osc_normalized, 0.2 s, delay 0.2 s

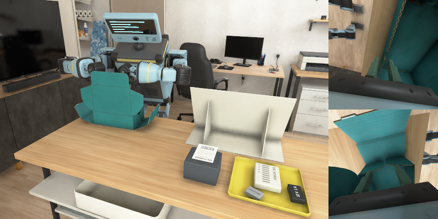R 520 -108 885, 1 0 -100, -100 4 -1, 63. L 445 -15 874, -1 -20 -98, 100 -4 0, 26. Base. Camera 1619 528 1350, -90 -22 -37, -24 97 1

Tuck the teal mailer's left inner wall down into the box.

[0.000, 0.000, 0.000, 0.000, 0.000, 0.000, -0.14, 0.098, 0.227, 0.095, 0.069, 0.021, 0.263, 0.53, 0.000, 0.000, 0.000]
